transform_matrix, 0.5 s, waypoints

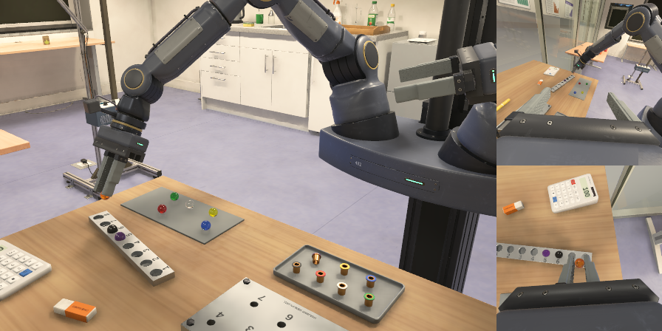R 668 -348 77, 52 7 -85, 13 -99 0, 18. L 395 124 318, 42 -87 -27, -89 -45 5, 110. Camera 998 432 447, -63 -68 -37, -73 68 0
right matrix: 0.843 0.128 0.522 0.668 0.107 -0.992 0.070 -0.348 0.527 -0.003 -0.850 0.077; gripper: 0.018
left matrix: 0.162 -0.894 0.418 0.395 -0.226 -0.446 -0.866 0.124 0.960 0.046 -0.275 0.318; gripper: 0.110

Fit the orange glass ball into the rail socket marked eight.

right matrix: 0.845 0.104 0.525 0.671 0.088 -0.995 0.055 -0.361 0.528 0.000 -0.849 0.060; gripper: 0.000
left matrix: 0.161 -0.894 0.418 0.396 -0.226 -0.446 -0.866 0.124 0.961 0.045 -0.274 0.318
